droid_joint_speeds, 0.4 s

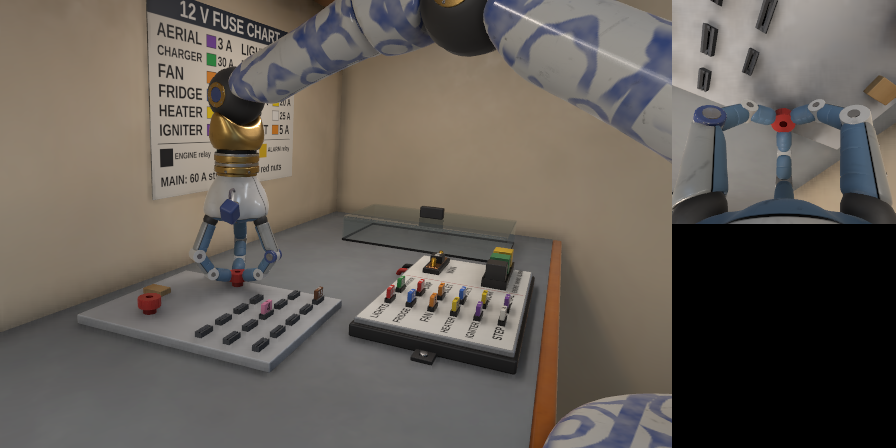R joints 4 56 9 57 -8 68 -11, 671 -3 24, 0 -1 -100, 97 26 0, 20, tips 0 -19 131, 15 8 132, -15 9 132. Torso joints 504. Base. Camera 145 435 254, 61 -76 -21, -77 -63 5

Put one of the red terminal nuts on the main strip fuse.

[0.07, -0.17, 0.05, 0.07, -0.02, 0.10, -0.23, 0.96, 0.000, 0.000, 0.000, 0.000, 0.000, 0.000, 0.000, 0.000, 0.000, 0.000, 0.000, 0.000, 0.000]
